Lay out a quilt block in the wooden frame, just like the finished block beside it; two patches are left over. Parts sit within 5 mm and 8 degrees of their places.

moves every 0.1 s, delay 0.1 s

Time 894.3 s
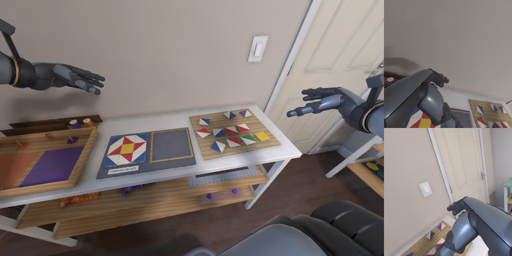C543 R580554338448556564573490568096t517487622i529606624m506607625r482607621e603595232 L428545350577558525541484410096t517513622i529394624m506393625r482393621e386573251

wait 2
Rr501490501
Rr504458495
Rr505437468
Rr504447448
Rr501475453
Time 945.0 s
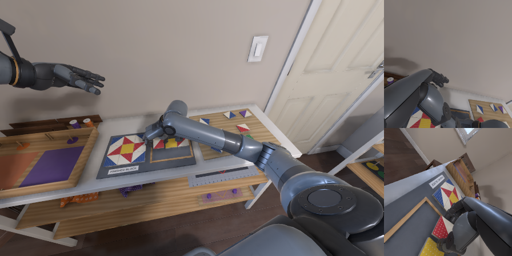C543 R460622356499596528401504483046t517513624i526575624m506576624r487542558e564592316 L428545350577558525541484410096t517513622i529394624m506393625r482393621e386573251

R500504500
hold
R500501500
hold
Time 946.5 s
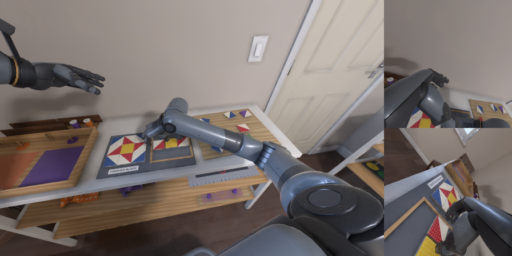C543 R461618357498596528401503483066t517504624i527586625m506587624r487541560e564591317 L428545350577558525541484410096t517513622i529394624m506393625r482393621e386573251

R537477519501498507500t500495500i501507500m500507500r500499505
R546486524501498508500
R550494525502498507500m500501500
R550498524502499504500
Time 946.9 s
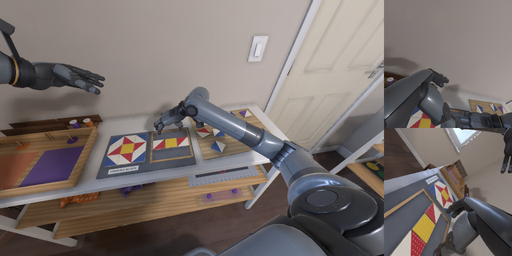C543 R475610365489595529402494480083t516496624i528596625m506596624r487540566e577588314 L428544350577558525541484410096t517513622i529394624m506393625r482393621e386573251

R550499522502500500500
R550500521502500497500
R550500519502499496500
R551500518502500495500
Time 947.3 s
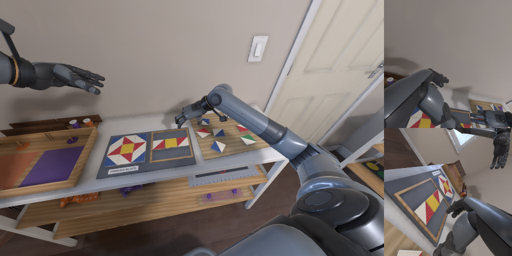C543 R499610376486594532403493479084t516496624i528596625m506596624r487540566e589585308 L428544350577558525541484410096t517513622i529394624m506393625r482393621e386573251

R551500516502500495500
R551499515501500495500
R552499513501500495500
R553500511501500495500
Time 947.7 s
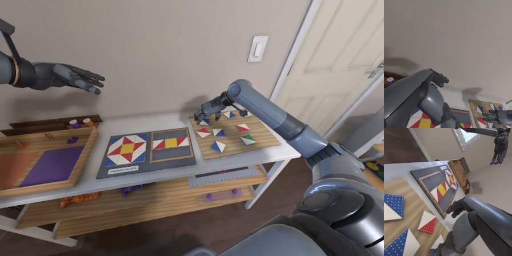C543 R522609383492594534402500478084t516496624i528596625m506596624r487540566e597580304 L428544350577558525541484410096t517513622i529394624m506393625r482393621e386573251

R552500510500500494500
R553500509499500493500
R553501507498500492500
R552502505498501493500
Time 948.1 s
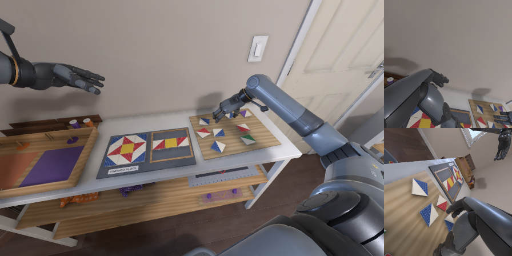C543 R546610387500594533403508477084t516496624i528596625m506596624r487540566e602575300 L428544350577558525541484410096t517513622i529394624m506393625r482393621e386573251

R548505504498501495500
R542508502498500496500
R529512501
R515513501
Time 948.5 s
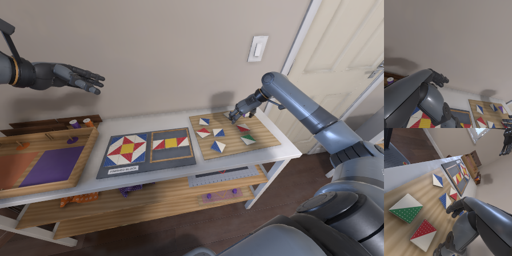C543 R566612388507595530404514477084t516496624i528596625m506596624r487540566e605572298 L428544350577558525541484410096t517513622i529394624m506393625r482393621e386573251

R506509500
hold
hold
hold
hold
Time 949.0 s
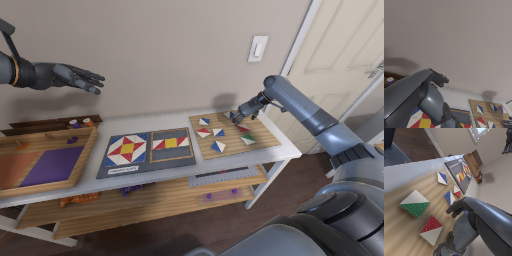C543 R568616388507595530404514477084t516496624i528596625m506596624r487540566e606572297 L428544350577558525541484410096t517513622i529394624m506393625r482393621e386573251

R503506501493500501500t500504500i500495500m500495500
R505511501486499502500
R506513501484499503500t500504500m500495500
R505515501485500502500t500504500i500496500m500495500
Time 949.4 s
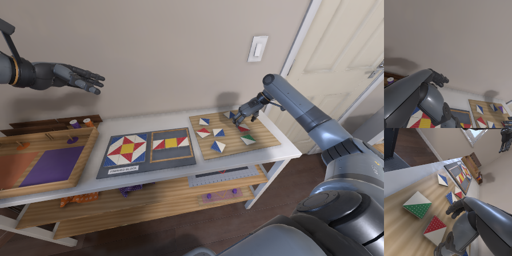C543 R570618388505598517404509475076t517500624i528592625m506592624r487540566e602572301 L428544350577558525541484410096t517513622i529394624m506393625r482393621e386573251

R504516500488500501500t500504500i500495500m500495500
R503516500491499501500m500495500
R502512500495500501500t500503500i500495500m500495500
R500508500t500503500i500495500m500495500
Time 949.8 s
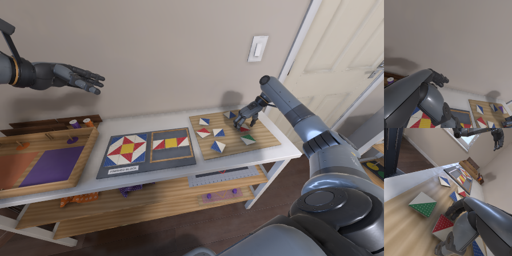C543 R571625387502600501404502473067t517504624i527587625m506587624r487540566e594574310 L428544350577558525541484410096t517513622i529394624m506393625r482393621e386573251

Rt500503500i500495500m500495500
Rt500503500i500495500m500495500
R501503500t500503500i500495500m500495500
Rt500504500m500495500
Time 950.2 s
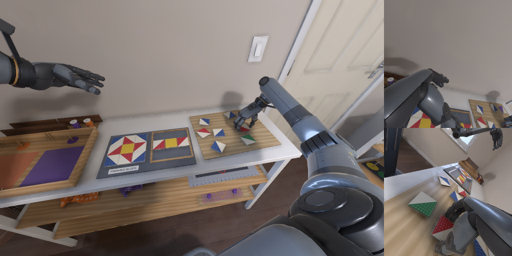C543 R571626388502600500403502474059t517507624i527585625m506581625r487540566e593574311 L428544350577558525541484410096t517513622i529394624m506393625r482393621e386573252

Rm500495500
Rt500499500m500501500
Ri500495500m500501500
hold
Rt500504500i500498500m500497500
Rt500507500i500496500m500495499r500500497
hold
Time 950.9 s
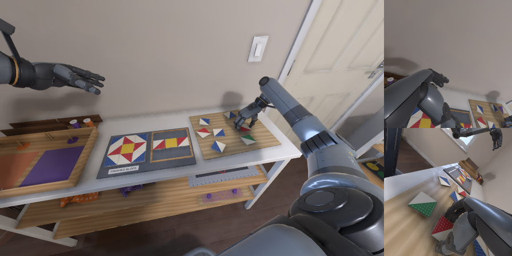C543 R571626388501600500403501474058t517507624i527584625m506579625r487540566e593574310 L428544351577558525541484410096t517513622i529394624m506393625r482393621e386573252

Rt500506500r500500497
Rm500496499r500500497
R502502500i500495500r500500497
Rm500495499r500500497
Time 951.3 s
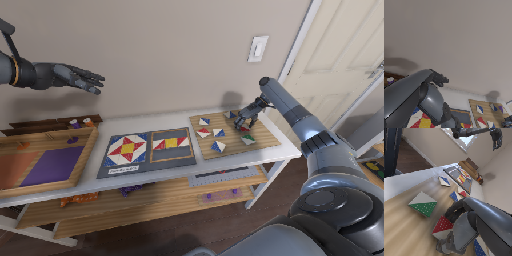C543 R571626388501600500403501474055t517510624i527584625m506578625r487540563e593574310 L428544351577558525541484410096t517513622i529394624m506393625r482393621e386573252

Ri500495500r500500497
hold
R501502500
Rt500506500i500495500r500501499
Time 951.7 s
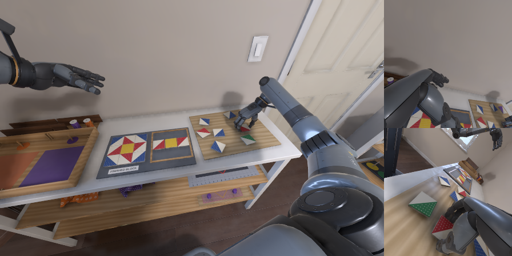C543 R571626387502600500403502474053t517510624i527583625m506577624r487540559e593574310 L428544350577558525541484410096t517513622i529394624m506393625r482393621e386573252

R501500500
R500493500
R498483500m500495499r500501500
R489471498504500500500t499506499i500498500m500494499
R480466497508500499500e516491488
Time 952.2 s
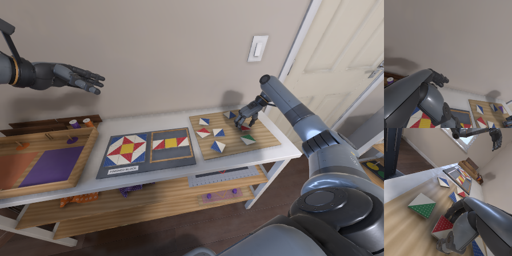C543 R571623387502600500403502474050t517511624i526579625m506577624r487541558e594573310 L428544350577558524541484410096t517513622i529394624m506393625r482393621e386573251

R469471495512500499500e517495485
R460480494515501501500e517499482
R455489494516501503500e513506482
R453496493515500504500
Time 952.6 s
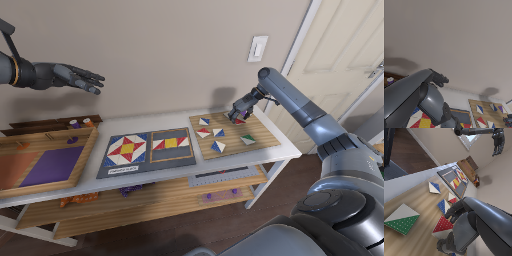C543 R558611386503598517403507475049t516512623i526578625m506576624r487542558e601571303 L428544350577558524541484410096t517513622i529394624m506393625r482393621e386573252

R451499494511500505500
R450500494506501505500
R450500494502501505500t501507500i500498500m500494500
R449501494500500505500
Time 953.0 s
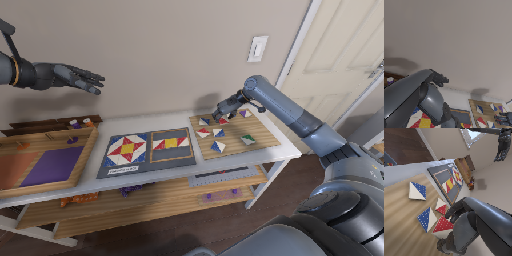C543 R537610384498594533403506477048t516512623i526578625m506576624r487542558e602576301 L428545350577558524541484410096t517513622i529394624m506393625r482393621e386573251

R449500495499500505500
R449500494499500505500
R450500493499501505500
R450500493499501504500
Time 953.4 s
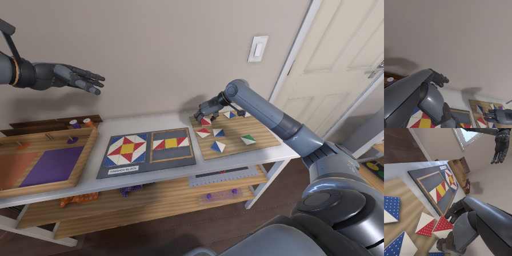C543 R514610382491594533402499478047t517513624i526577625m506575625r487542558e594581306 L428545350577558525541484410096t517513622i529394624m506393625r482393621e386573251

R449500493496500502500
R449500493493501500500
R449503493491501497500
R450508493490501495500
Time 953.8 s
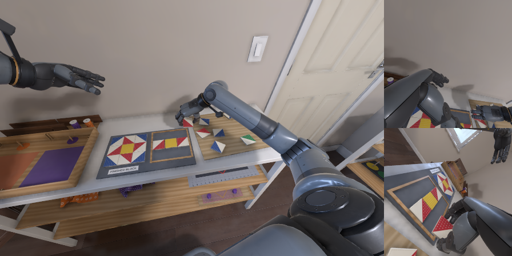C543 R492610379490596527402495480047t517513624i526577625m506575625r487542558e582584314 L428545350577558525541484410096t517513622i529394624m506393625r482393621e386573251

R457515494491501494500
R467522495494501495500
R481522497497501497500
R493518499499501499500
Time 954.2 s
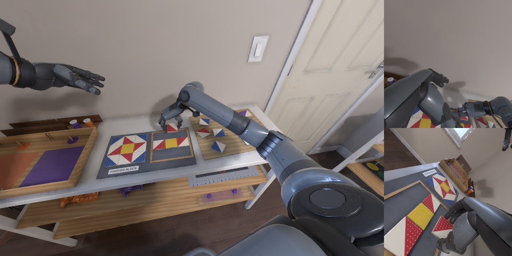C543 R474616375499599515402501481046t517513624i526577625m506575625r487542558e565584321 L428545350577558525541484410096t517513622i529394624m506393625r482393621e386573251

R499510500
hold
hold
hold
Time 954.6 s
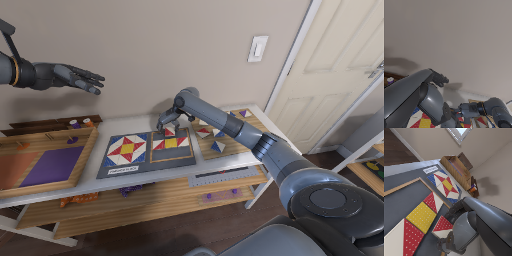C543 R471621375500599514402502482046t517513624i526577625m506575625r487542558e563585321 L428545350577558525541484410096t517513622i529394624m506393625r482393621e386573251

Rt499506499m500494498
hold
hold
R499505498500498499500
R499509497500496499500
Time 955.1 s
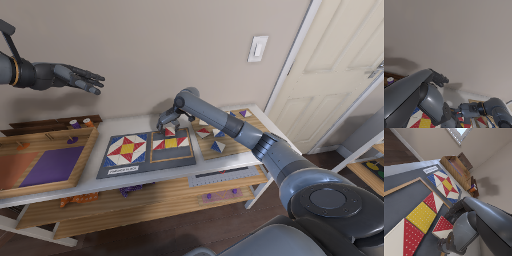C543 R471621375500599514402502482046t517513623i526577625m506574625r487542558e563585321 L428545350577558525541484410096t517513622i529394624m506393625r482393621e386573251

R499509498500496500500
R500507499
R500505499498500500500
R500503499496500499500
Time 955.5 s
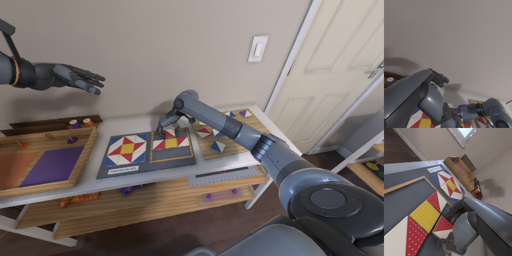C543 R471625374500599514403503478046t517513623i526576625m506574625r487542558e562586321 L428545350577558525541484410096t517513622i529394624m506393625r482393621e386573251

R500503500492500498500
R500504502489500498500
R499503502492500499500
hold
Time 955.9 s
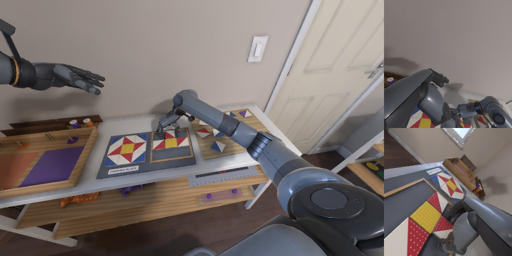C543 R471626374502600503403502478046t517513623i526576625m506574625r487542558e558585322 L428545350577558525541484410096t517513622i529394624m506393625r482393621e386573252

hold
R501501500t500505500m500496499
R501500500t500502500m500499500
Rt500499500m500501500
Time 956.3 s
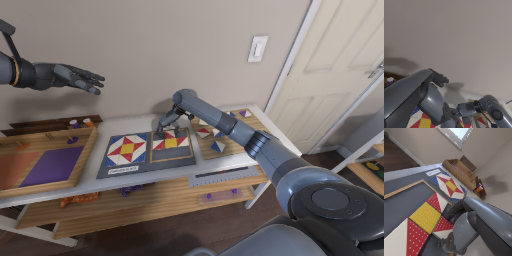C543 R471626374502600500403502477046t516513623i526576625m506574625r487542558e557585323 L428545350577558525541484410096t517513622i529394624m506393625r482393621e386573251

Rt500499500i500501500m500501500
Rt500498500i500502500m500502500
R500499500t500498500i500503500m500502500
R501491500t500495500i501508500m500507500r500500501
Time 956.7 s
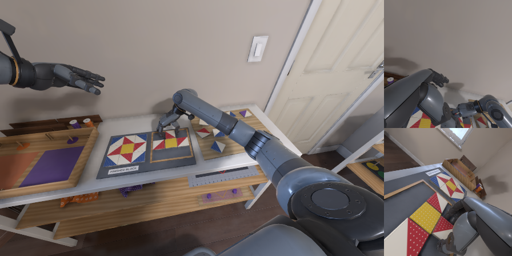C543 R471626374502600500403502478049t516511623i526577625m506576625r487542558e558585323 L428545350577558525541484410096t517513622i529394624m506393625r482393621e386573251

R503481500501499500500t500490500i501513500m500515499r500499504
R510472499505497502500t500486500i501516500m500518499r500498506
R518470499509494505500i501512500m500514500r500499506
R525475499512493507500t501495500
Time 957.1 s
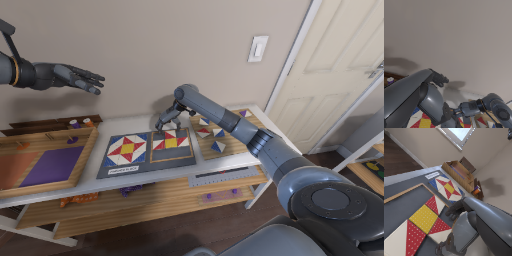C543 R473619374501600504403502476072t516501624i527590625m506589624r487541562e561583323 L428545350577558525541484410096t517513622i529394624m506393625r482393621e386573251

R530482500514493507500r500500503
R535489500516492506500
R539494501515491503500t500501500
R545499502510490497500
